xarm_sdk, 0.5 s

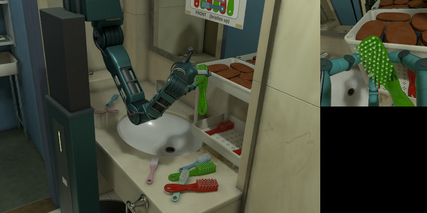R 306 -316 373, 92 18 -34, -4 -83 -55, 52, tips 0 -33 151, 32 19 151, -28 16 151. Base. Camera -636 -1215 855, 57 69 -43, 78 -63 3
arm.set_servo_cartesian([305.6, -316.4, 372.7, -121.7, -49.4, -53.5])
arm.set_gripper_position(297)
arm.move_thumb(0.0, -32.6, 150.8)
arm.move_index(32.2, 18.6, 151.3)
arm.move_middle(-28.4, 16.4, 151.0)
base.move(0.0, 0.0, 0.0)

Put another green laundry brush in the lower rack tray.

arm.set_servo_cartesian([292.3, -332.8, 311.5, -112.7, -28.9, -61.5])
arm.set_gripper_position(209)
arm.move_thumb(1.0, -30.4, 150.0)
arm.move_index(13.2, 11.6, 144.3)
arm.move_middle(-15.5, 17.4, 147.7)
